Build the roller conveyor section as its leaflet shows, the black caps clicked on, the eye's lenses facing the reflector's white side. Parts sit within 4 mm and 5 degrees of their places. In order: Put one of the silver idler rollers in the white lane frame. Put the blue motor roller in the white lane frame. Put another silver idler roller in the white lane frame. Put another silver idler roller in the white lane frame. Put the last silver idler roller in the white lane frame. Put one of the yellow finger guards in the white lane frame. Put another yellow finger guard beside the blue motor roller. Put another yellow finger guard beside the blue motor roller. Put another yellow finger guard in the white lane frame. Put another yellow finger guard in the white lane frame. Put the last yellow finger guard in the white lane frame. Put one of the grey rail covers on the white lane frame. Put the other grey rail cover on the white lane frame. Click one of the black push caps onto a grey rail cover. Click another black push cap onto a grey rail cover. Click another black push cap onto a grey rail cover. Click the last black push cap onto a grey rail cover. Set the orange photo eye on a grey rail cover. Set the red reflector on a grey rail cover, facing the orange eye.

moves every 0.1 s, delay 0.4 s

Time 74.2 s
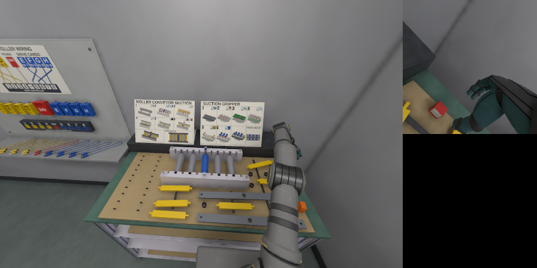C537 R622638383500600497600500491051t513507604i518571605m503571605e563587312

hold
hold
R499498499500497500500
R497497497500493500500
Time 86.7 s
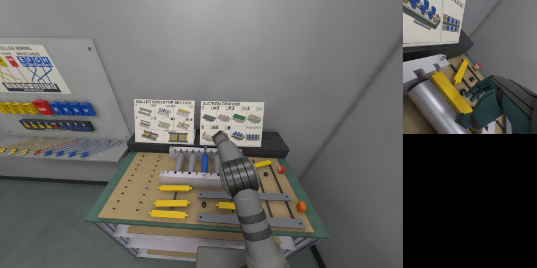C538 R550648384500600500600500507036t513516604i518564606m503564605e527573306

R454493474498477500500
R454494474498477499500
R454495474499476499500
R454496475499476499500
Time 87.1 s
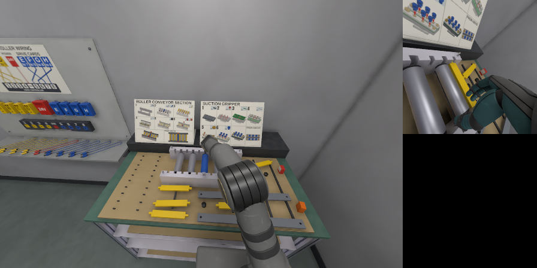C538 R534644375501600499594500534042t513512604i518567605m503567605e525564294

R454498475499477500500
R454499475499477500500
R453500474499477500500
R454501474499477499500
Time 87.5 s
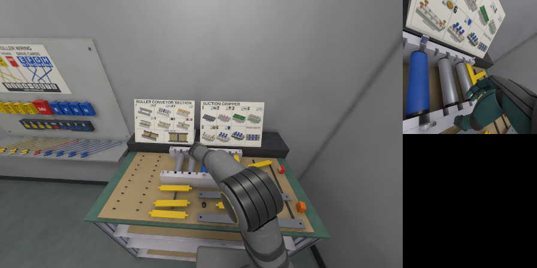C538 R518642366502600498581500559042t513512604i518567605m503567605e525559285

R454504474499477499500
R454505475499477499500
R454508475499477499500
R454511475499477499500
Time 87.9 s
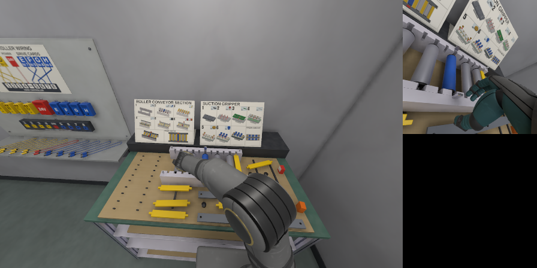C538 R502641357504600498561500579042t513512604i518567605m503567605e526557279

R454516475499477499500
R456521476499477499500
R462527479500481500500
R470530483500484500500
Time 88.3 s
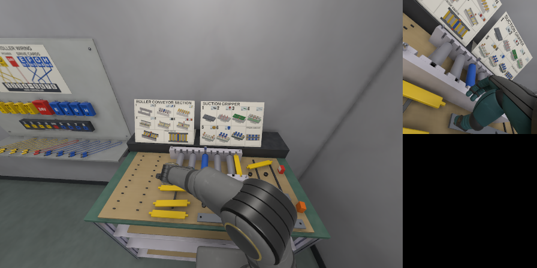C538 R486643348506600498537499593042t513512604i518567605m503567605e524556276

R482530490500490500500
R491525495
R497516498
R500507499500499501500
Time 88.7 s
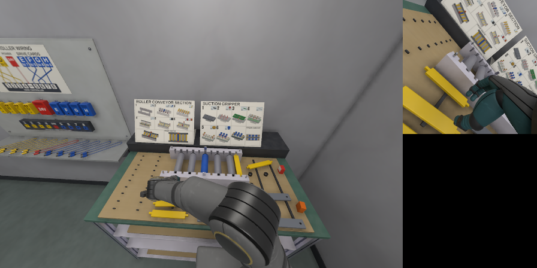C538 R469651339508600500509500600042t513512604i518567605m503567605e517559276

hold
R501500501
hold
R501501501
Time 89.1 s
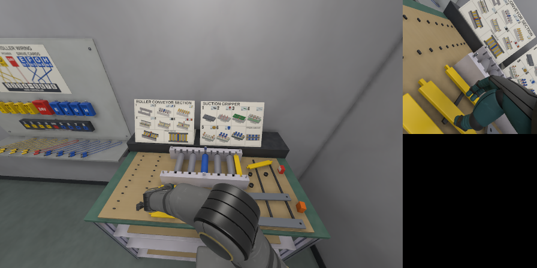C538 R465659336509600500502500600042t513512604i518567605m503567605e514561277

R501507501
R502514501
R501521501
R501523501t500503500i500497500m500497500
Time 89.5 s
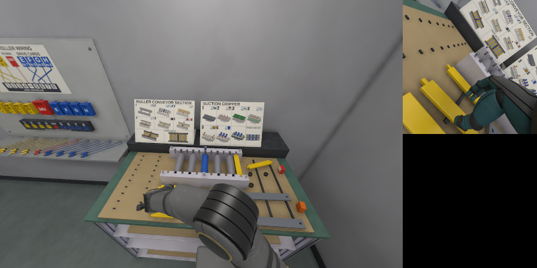C538 R465659336508600500502500600042t513512604i518567605m503567605e514561277

R501521500t500504500i500498500m500499500
R502517500t500509499i500495500m500497500
Rt500502500i500499500m500499500
Rt500499500
